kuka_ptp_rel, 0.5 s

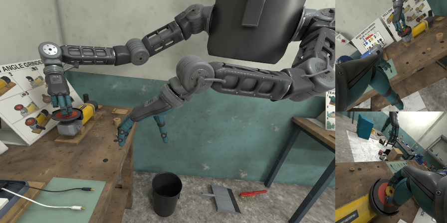R joints 37 43 1 45 71 -89 -89, 551 -554 130, 2 2 -100, 51 86 3, 27, tips 15 27 124, 24 69 125, 6 70 125, -10 42 58. L joints 56 -5 -63 59 53 -58 -10, 577 -175 164, 0 0 -100, -46 89 0, 96, tips 15 12 123, 21 -106 124, 4 -106 125, -13 -107 122. Torso joints 527. Base. Camera 891 15 427, -83 -35 -43, -43 90 10

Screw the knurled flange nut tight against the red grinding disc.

R: PTP_REL {A1 -23.46, A2 -4.49, A3 11.89, A4 32.56, A5 -22.11, A6 21.90, A7 60.32}
R: GRIP(12.9)
R: SET_ring({ring_x 0.0, ring_y 1.0, ring_z -1.1})
L: PTP_REL {A1 0.11, A2 -0.14, A3 0.04, A4 -0.23, A5 0.05, A6 0.03, A7 -0.08}
